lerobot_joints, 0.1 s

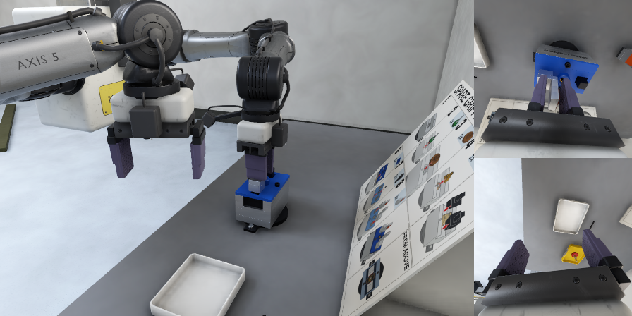R joints 95 68 -83 119 98 -100 121, 430 -341 195, 0 0 -100, 94 34 0, 94. L joints 95 -4 -97 76 96 -84 77, 503 -137 112, 1 0 -100, 3 100 0, 24. Torso joints 282. Base. Camera 701 -684 390, -38 83 -40, 91 41 -2
{"right_j1.pos": 95.4, "right_j2.pos": 68.4, "right_j3.pos": -82.7, "right_j4.pos": 118.9, "right_j5.pos": 97.6, "right_j6.pos": -99.8, "right_j7.pos": 121.2, "right_grip.pos": 100, "left_j1.pos": 94.5, "left_j2.pos": -4.1, "left_j3.pos": -97.0, "left_j4.pos": 75.7, "left_j5.pos": 95.9, "left_j6.pos": -83.8, "left_j7.pos": 77.4, "left_grip.pos": 25, "t1.pos": 281.6, "forward.pos": 0.0, "left.pos": 0.0, "turn_left.pos": 0.0}

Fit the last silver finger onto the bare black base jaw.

{"right_j1.pos": 95.3, "right_j2.pos": 68.3, "right_j3.pos": -82.7, "right_j4.pos": 118.9, "right_j5.pos": 97.6, "right_j6.pos": -99.7, "right_j7.pos": 121.2, "right_grip.pos": 100, "left_j1.pos": 96.7, "left_j2.pos": -3.8, "left_j3.pos": -95.0, "left_j4.pos": 75.8, "left_j5.pos": 97.5, "left_j6.pos": -86.2, "left_j7.pos": 77.2, "left_grip.pos": 25, "t1.pos": 281.7, "forward.pos": 0.0, "left.pos": 0.0, "turn_left.pos": 0.0}
